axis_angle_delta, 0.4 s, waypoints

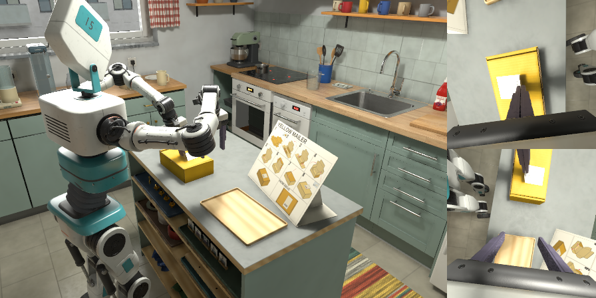R 381 -344 212, 13 11 -99, 96 -25 10, 90. L 438 -97 105, 25 -6 -97, -94 24 -26, 0. Base. Camera -543 -1188 808, 69 58 -43, 65 -76 0

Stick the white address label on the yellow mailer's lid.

right position: 0.1 0.0 0.0; rotation: 0.62 0.79 -0.01 0.1
left position: 0.0 0.0 -0.2; rotation: 0.90 -0.39 -0.21 0.2; gripper: 1.6
base: 0.0 0.0 0.0
